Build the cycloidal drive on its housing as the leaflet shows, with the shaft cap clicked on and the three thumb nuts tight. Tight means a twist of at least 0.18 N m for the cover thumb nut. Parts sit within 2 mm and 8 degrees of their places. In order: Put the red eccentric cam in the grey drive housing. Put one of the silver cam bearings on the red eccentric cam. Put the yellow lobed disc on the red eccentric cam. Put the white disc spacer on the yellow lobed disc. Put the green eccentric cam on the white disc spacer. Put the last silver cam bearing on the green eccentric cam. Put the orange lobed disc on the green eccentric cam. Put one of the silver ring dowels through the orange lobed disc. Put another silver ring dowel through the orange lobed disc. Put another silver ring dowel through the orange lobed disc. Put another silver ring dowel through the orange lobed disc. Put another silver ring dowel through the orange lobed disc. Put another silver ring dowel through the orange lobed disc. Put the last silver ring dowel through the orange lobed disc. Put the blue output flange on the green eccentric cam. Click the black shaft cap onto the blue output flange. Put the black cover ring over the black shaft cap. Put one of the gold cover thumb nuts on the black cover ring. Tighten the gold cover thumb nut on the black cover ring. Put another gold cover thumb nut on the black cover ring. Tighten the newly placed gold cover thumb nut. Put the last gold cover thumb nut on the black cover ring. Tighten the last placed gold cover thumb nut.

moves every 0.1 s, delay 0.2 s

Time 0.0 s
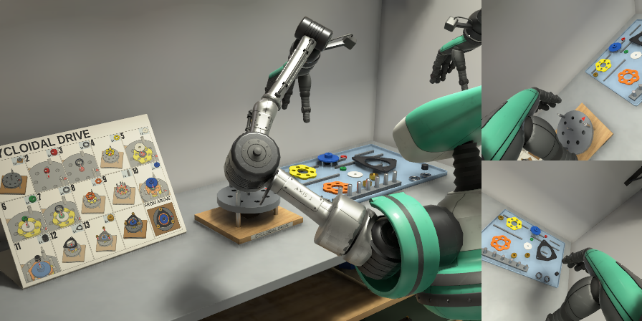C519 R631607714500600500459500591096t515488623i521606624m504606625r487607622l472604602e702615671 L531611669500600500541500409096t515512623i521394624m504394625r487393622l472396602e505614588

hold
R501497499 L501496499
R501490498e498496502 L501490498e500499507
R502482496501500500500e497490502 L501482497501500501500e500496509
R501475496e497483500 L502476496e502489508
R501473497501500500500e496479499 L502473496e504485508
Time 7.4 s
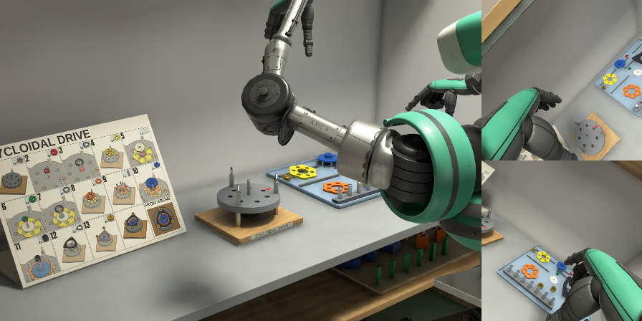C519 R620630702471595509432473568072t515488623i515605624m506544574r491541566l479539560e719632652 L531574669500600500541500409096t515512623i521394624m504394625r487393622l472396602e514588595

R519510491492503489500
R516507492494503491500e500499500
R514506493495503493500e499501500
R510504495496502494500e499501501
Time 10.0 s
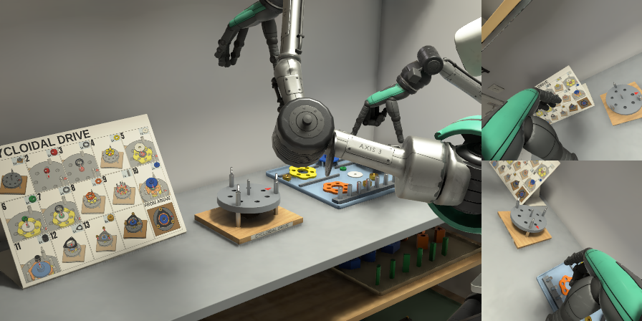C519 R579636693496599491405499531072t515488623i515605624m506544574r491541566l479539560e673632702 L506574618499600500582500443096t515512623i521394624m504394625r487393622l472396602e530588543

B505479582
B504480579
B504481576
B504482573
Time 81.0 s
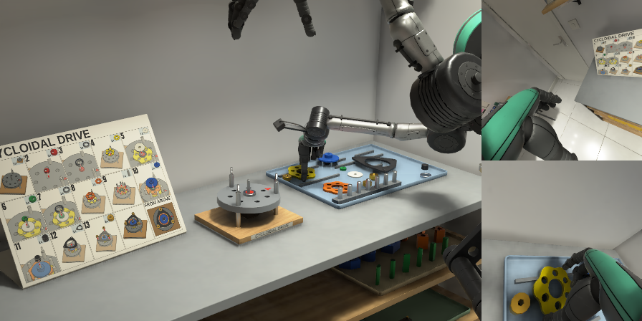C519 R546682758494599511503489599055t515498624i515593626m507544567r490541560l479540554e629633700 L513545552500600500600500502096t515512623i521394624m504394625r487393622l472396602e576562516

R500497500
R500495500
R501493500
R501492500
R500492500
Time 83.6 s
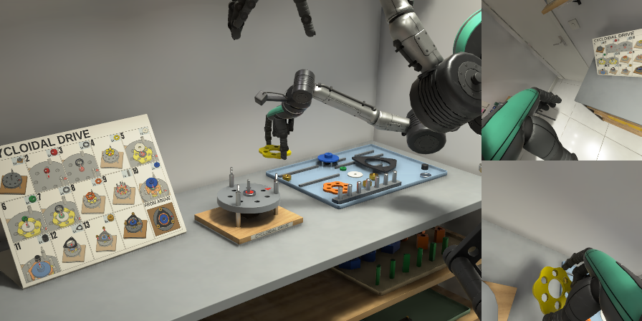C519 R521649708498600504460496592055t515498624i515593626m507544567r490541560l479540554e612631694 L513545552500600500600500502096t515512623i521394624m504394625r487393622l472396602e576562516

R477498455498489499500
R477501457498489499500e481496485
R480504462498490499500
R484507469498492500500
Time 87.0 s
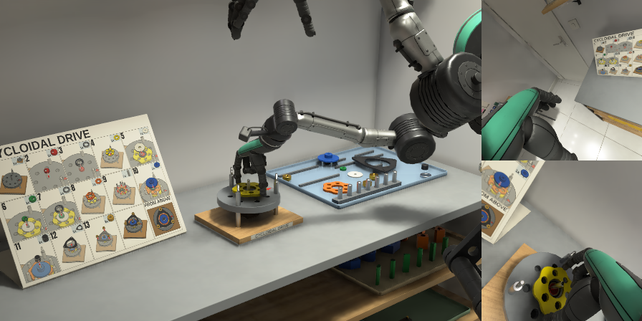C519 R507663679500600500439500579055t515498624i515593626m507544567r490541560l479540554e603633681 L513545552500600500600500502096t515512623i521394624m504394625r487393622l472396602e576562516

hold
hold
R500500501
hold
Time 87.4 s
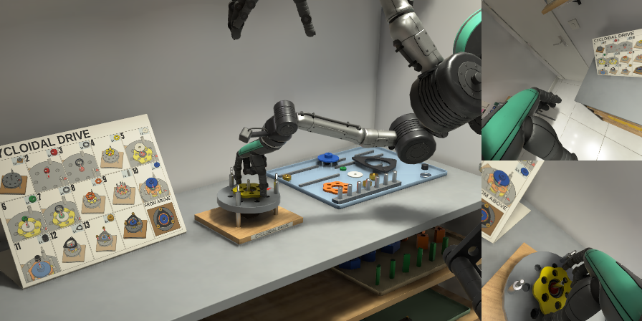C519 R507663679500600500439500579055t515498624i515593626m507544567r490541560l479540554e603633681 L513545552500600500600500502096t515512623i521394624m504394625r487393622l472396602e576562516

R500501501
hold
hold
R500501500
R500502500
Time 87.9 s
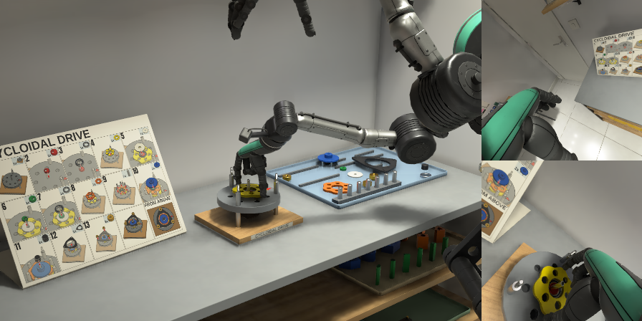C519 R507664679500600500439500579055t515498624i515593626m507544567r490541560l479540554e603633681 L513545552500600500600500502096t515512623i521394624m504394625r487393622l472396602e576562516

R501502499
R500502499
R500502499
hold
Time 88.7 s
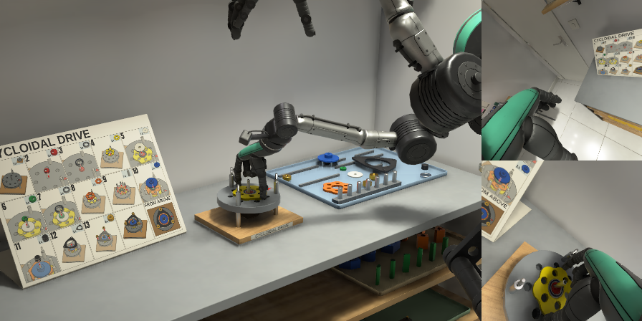C519 R507665679500600500439500579054t515499624i515592626m507544567r490541560l479540554e603633681 L513545552500600500600500502096t515512623i521394624m504394625r487393622l472396602e576562516

Rt500504500i500496500r500500499
Rt500501500i500499500r500500499
R500499500t500499500i500501500r500500501
Rt500498500i500502500r500500501
Rt500498500i500502500
Rt500497500i500503500
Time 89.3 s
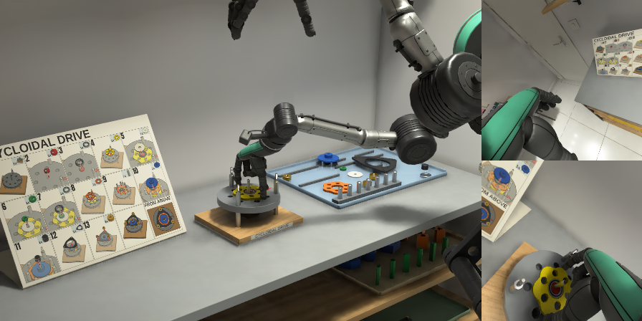C519 R507665679500600500439500579056t514498624i515594625m507544567r490541560l479540554e603633681 L513545552500600500600500502096t515512623i521394624m504394625r487393622l472396602e576562516

Rt500495500i500506500m500500502r500500501l500500502
Rm500500505r500499503l500500503
Ri500503500m500500506r500498503
Rt501500500r500499503
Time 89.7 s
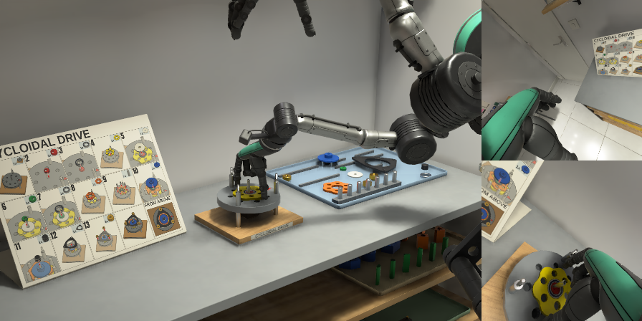C519 R507665679500600500439500579065t514492624i515600625m507543569r491541561l479540556e603633681 L513545552500600500600500502096t515512623i521394624m504394625r487393622l472396602e576562516

R500499500m500500503l500500502
R500495500r500500502
R500490500
R500485501r499500502l500499501
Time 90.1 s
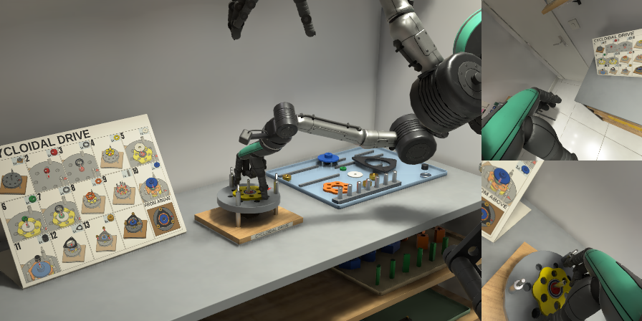C519 R507664679500600500439500579065t515492624i515601625m507543574r491540564l479540558e603633681 L513545552500600500600500502096t515512623i521394624m504394625r487393622l472396602e576562516

R501484500
R501490500
hold
hold
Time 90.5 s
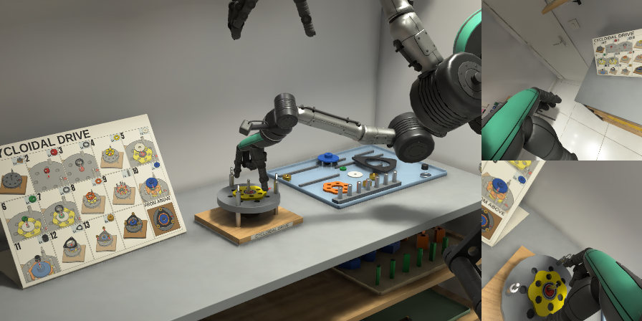C519 R507658679500600500439500579065t515492624i515601625m507543574r490540566l478539559e602632681 L513545552500600500600500502096t515512623i521394624m504394625r487393622l472396602e576562516

R500492500t500502501
R501483501t500508500i500495500
R506476506500502500500t500512499i500490500
R513474513500503500500t500511497i500490498e502496512
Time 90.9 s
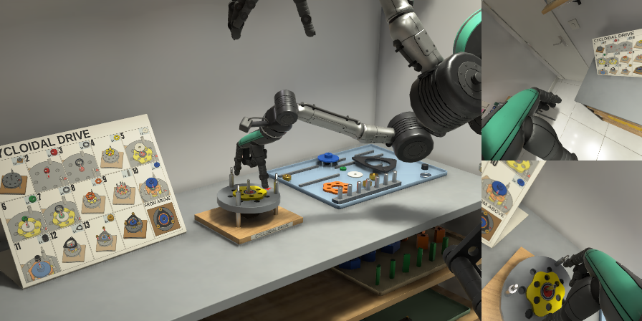C519 R507655679500600500439500579062t515495625i515599626m507543574r490540566l478539559e601631682 L513545552500600500600500502096t515512623i521394624m504394625r487393622l472396602e576562516

R523479523500505500500t500509492i500490491e512500518
R532488533500508500500t500511486i500488484e522504521
R537498537500509500500t501510492i500492495r500501500
R538503539500509500500t500507499i501493499m500500498r500501498l501500499
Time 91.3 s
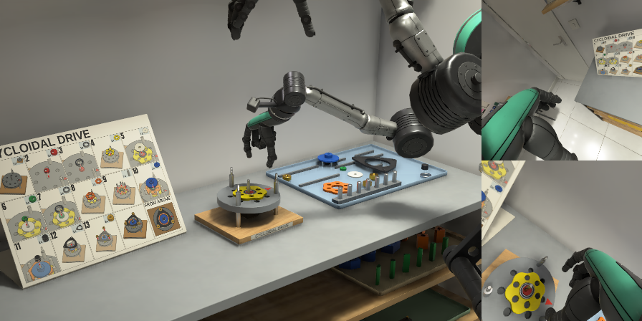C519 R516647688500600500445500584039t515510617i515583617m507543574r490540566l478539559e606631688 L513545552500600500600500502096t515512623i521394624m504394625r487393622l472396602e576562516

R538507539500508499500t500501495i501499495m499500500r500501500l501500500
R538508538500508499500t500502496i501498497r500500499
R538509538500509499500t500507494i500495497m500500498r500500498l500500498
R537511538500509500500t500499497i500501497m500500501r500500501l500500501
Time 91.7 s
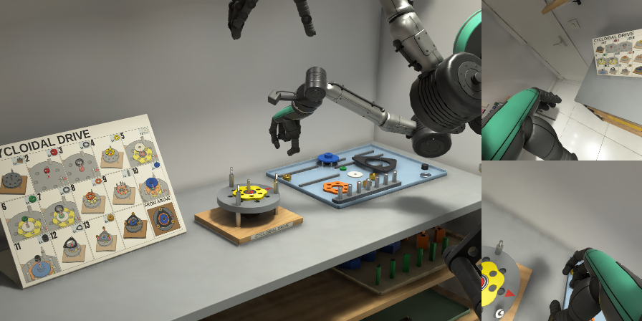C519 R532649704500600500456500590030t516516610i516578611m506543574r490540566l479539559e621634695 L513545552500600500600500502096t515512623i521394624m504394625r487393622l472396602e576562516

R537514538500509500500t500500501i500498498m501500500r501500500l500500501
R536516537500509499500t500495499i500504497m500500502r500500502
R535519536500509499500t500501499i500501500r500500499e534499503
R535522536501508499500t500506497i500496499m500500497r500500497l500500498
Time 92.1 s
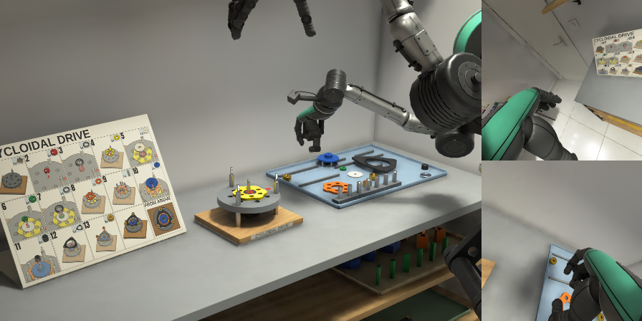C519 R548655721500600499468501595028t516517609i516576610m506543574r490540566l479539559e637635698 L513545552500600500600500502096t515512623i521394624m504394625r487393622l472396602e576562516

R534523535501508500500t500499500i500500499m500501500r499500500l501500500
R534524534501509500500t500497499i500502498m500500501r500500501
R534525534500509500500t500496500m500500502l500500501
R533526535500509500500
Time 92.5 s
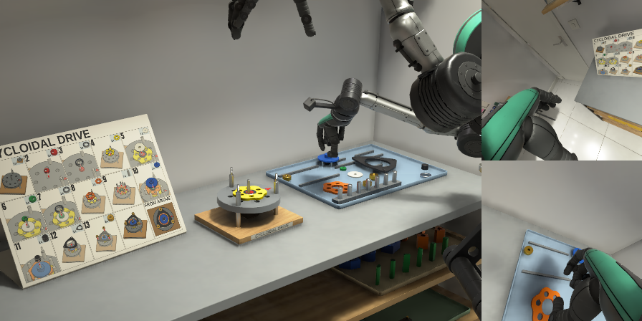C519 R563665736500600499480500598028t516517607i516577608m506544573r490540565l479539559e650635697 L513545552500600500600500502096t515512623i521394624m504394625r487393622l472396602e576562516

R532526534501509500500e519498496
R531525532501509500500
R528523528500508500500
R523521523500506500500
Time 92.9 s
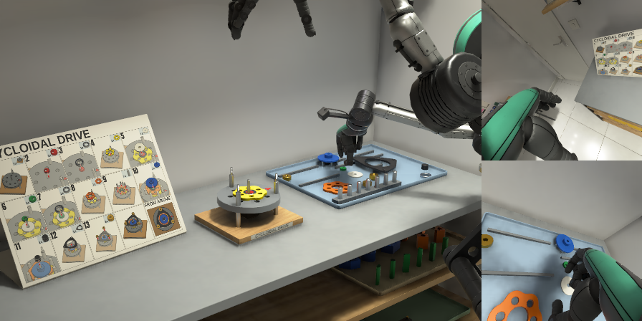C519 R577676750500600500493500600030t516516607i516579607m506544574r490540566l478539559e659634694 L513545552500600500600500502096t515512623i521394624m504394625r487393622l472396602e576562516

R516518516
R510514510501502500500
R504508505
hold
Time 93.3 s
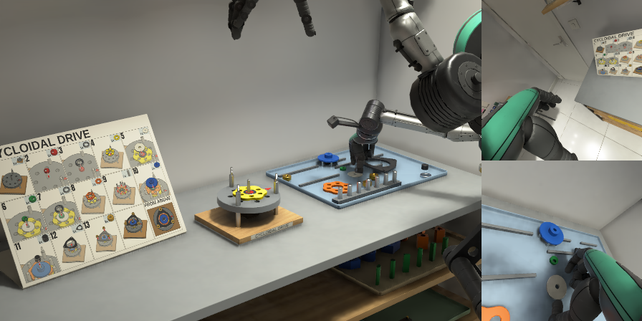C519 R585684758500600499499501600030t516516607i516579607m506544574r490540566l478539559e661634693 L513545552500600500600500502096t515512623i521394624m504394625r487393622l472396602e576562516

hold
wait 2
R500501500
R500503500
R500504500
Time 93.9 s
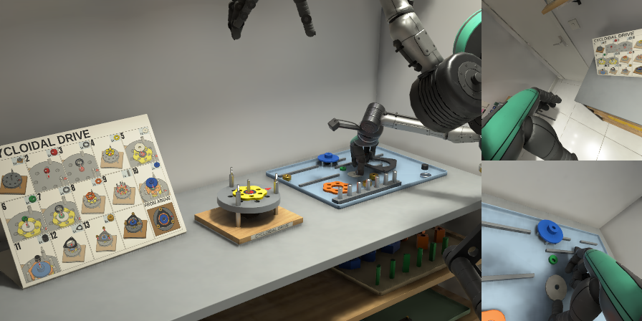C519 R585684758500600500500500600030t516516607i516579607m506544574r490540566l478539559e661634693 L513545552500600500600500502096t515512623i521394624m504394625r487393622l472396602e576562516

R500504500
R500503500
R500503500
R500503500
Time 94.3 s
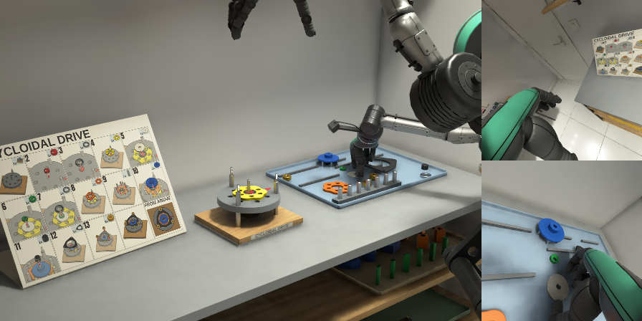C519 R585686758500600500500500600030t516516607i516579607m506544574r490540566l478539559e660635693 L513545552500600500600500502096t515512623i521394624m504394625r487393622l472396602e576562516

R500502500
R500502500
R501502500
R501502500
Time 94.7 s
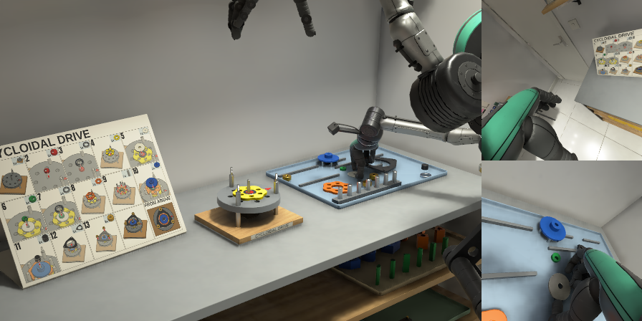C519 R585687758500600500500500600030t516516607i516579607m506544574r490540566l478539559e660635692 L513545552500600500600500502096t515512623i521394624m504394625r487393622l472396602e576562516

R501502500
R500500500t500499500
hold
hold
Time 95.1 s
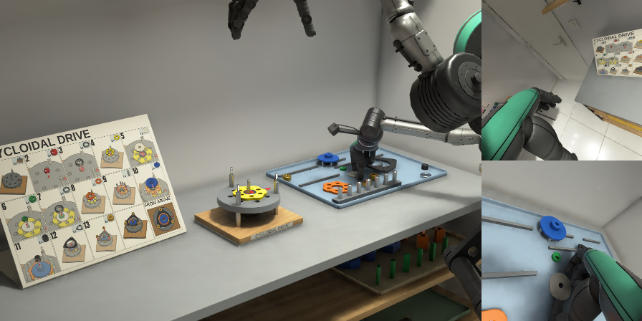C519 R585688758500600500500500600030t516516607i516579607m506544574r490540566l478539559e660635692 L513545552500600500600500502096t515512623i521394624m504394625r487393622l472396602e576562516

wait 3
Rt500501500i500499500
Rt501505499i501495500
R500499500
Rt501505499i501495500
Rt500504500i500495500
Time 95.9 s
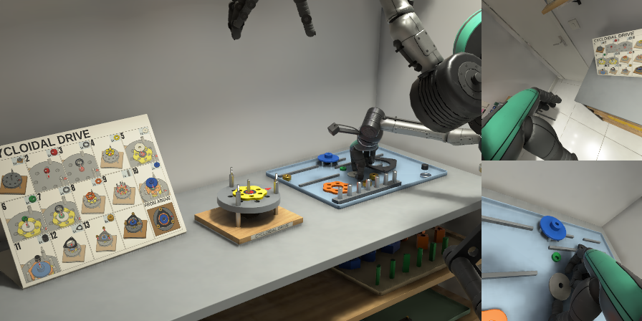C519 R585688758500600500500500600027t516518607i516576607m506544574r490540566l478539559e660635692 L513545552500600500600500502096t515512623i521394624m504394625r487393622l472396602e576562516

Ri500495500
Rt500499500i500499500
Rt500502499i501496498m500500498r500500498l501500498
Rt500503499m500500497r500500497
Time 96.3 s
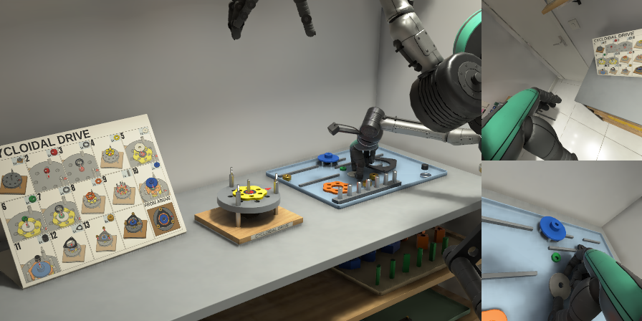C519 R585687758500600500500500600023t516520607i516573608m506544574r490540566l478539559e660635692 L513545552500600500600500502096t515512623i521394624m504394625r487393622l472396602e576562516

Rt500504499i501495499m500500497l501501497
Rt500505499m500500497r500500497
Rm500500497r500500497l501500498
Rm500500497l500500498
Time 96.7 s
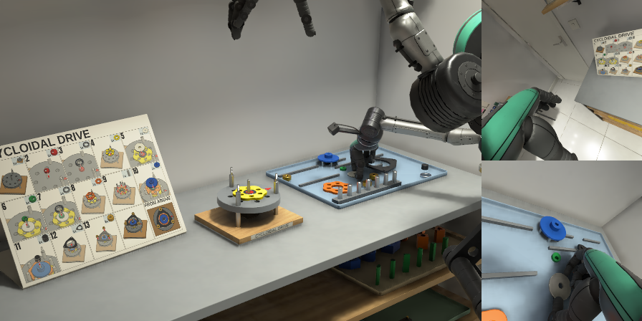C519 R585687758500600500500500600023t516520607i517573608m506544571r490540563l479540557e660635692 L513545552500600500600500502096t515512623i521394624m504394625r487393622l472396602e576562516

Rm500500497r500500497l500500498
hold
Rm500500497r500501497l500501498
hold
Rm500500497r500501498l500501498
R499495498
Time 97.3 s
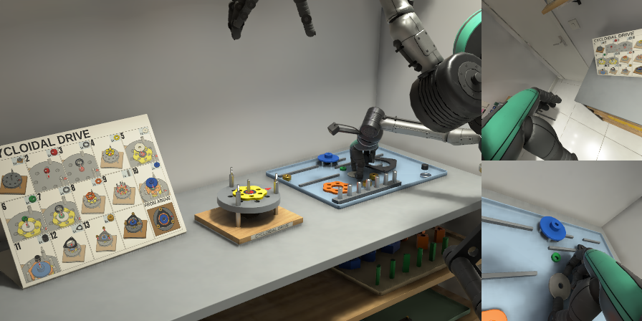C519 R585687758500600500500500600023t516520607i517573608m506544566r490541558l479541553e660635692 L513545552500600500600500502096t515512623i521394624m504394625r487393622l472396602e576562516

R497489497
R492483492500498500500m500501499r499501499l500501499
R485479485500496499500
R478477477500494499500
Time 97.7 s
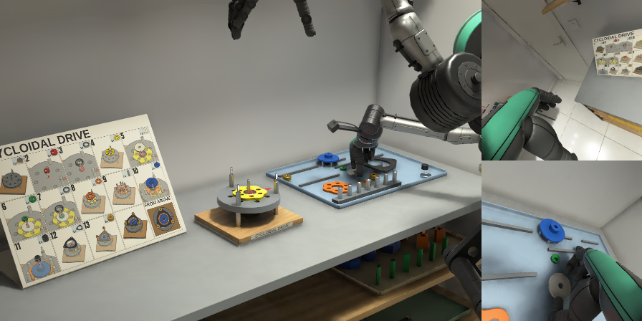C519 R583683757500600500499500600023t516520607i517573608m506544564r490541557l478541552e660635693 L513545553500600500600500502096t515512623i521394624m504394625r487393622l472396602e576562516

R473476471500491500500t501505498r500502499
R469477467500488500500
R467477466500487500500e487499508
R467477466499488500500e484498509
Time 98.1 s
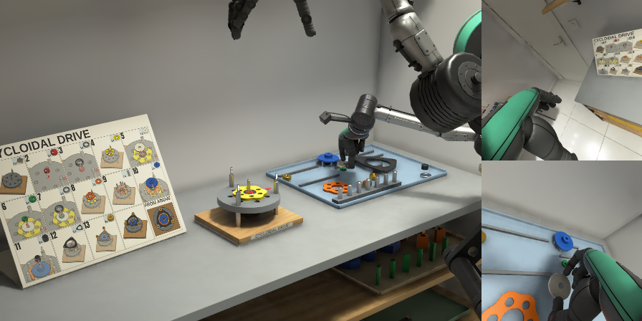C519 R572674745500600500486500599024t517520607i517573608m506545563r490543556l478542551e656635694 L513545552500600500600500502096t515512623i521394624m504394625r487393622l472396602e576562516

R467478466499488500500
R466478466500488500500
R466480465500488500500
R466481464499488500500
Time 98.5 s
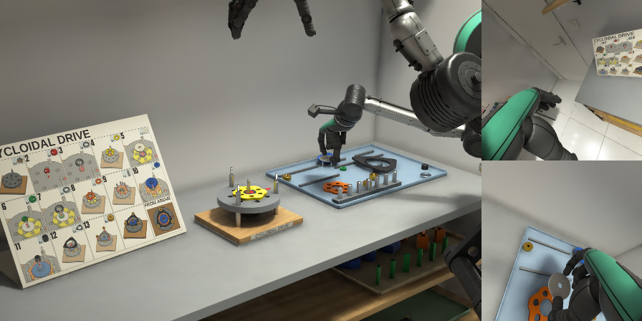C519 R558664730500600500468500595024t517520606i517573608m506545563r490543556l478542551e648635697 L513545553500600500600500502096t515512623i521394624m504394625r487393622l472396602e576562516

R466484464499488500500
R465486464500488500500
R464489464500488500500
R464491463499487501500
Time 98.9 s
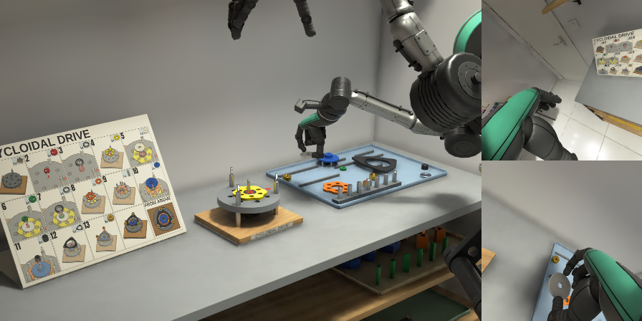C519 R543657715501600500452500588024t517520606i517573608m506545563r490543556l478542551e636635698 L513545552500600500600500502096t515512623i521394624m504394625r487393622l472396602e576562516

R464493463499488501500
R464495462499488501500e468497493
R463496462500488500500
R464497463500488500500
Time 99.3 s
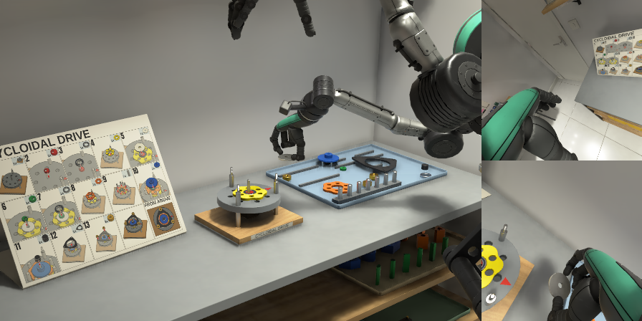C519 R527654699500600500437500578024t517520606i517573608m506545563r490543556l478542551e622634695 L513545552500600500600500502096t515512623i521394624m504394625r487393622l472396602e576562516

R465498464499488501500
R469502468499489501500
R473505473500491501500
R481509481500494501500
